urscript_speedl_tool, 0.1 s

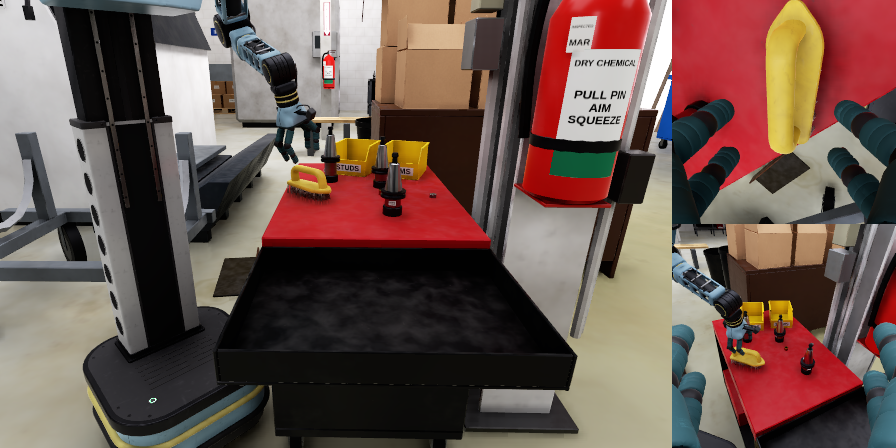R -207 -177 616, 48 18 86, 88 -7 -48, 112, tips 19 -66 131, 19 66 131, -19 66 131, -19 -66 131. L -96 210 1129, 20 95 22, -67 30 -68, 64, tips 19 40 131, 19 -40 131, -19 -40 131, -19 40 131. Camera 1022, 0 35 94, 100 0 0

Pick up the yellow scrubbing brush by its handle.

speedl(in_tool([0.000, 0.000, 0.000, 0.00, 0.00, 0.00]), a=5) # right
rq_move(0) # right
set_thumb([0.000, 0.000, 0.000]) # right
set_index([0.000, 0.000, 0.000]) # right
set_middle([0.000, 0.000, 0.000]) # right
set_ring([0.000, 0.000, 0.000]) # right
speedl(in_tool([-0.004, -0.009, 0.070, 0.00, 0.00, 0.00]), a=5) # left
rq_move(123) # left
set_thumb([0.000, -0.051, 0.000]) # left
set_index([0.000, 0.053, 0.000]) # left
set_middle([0.000, 0.053, 0.000]) # left
set_ring([0.000, -0.053, 0.000]) # left
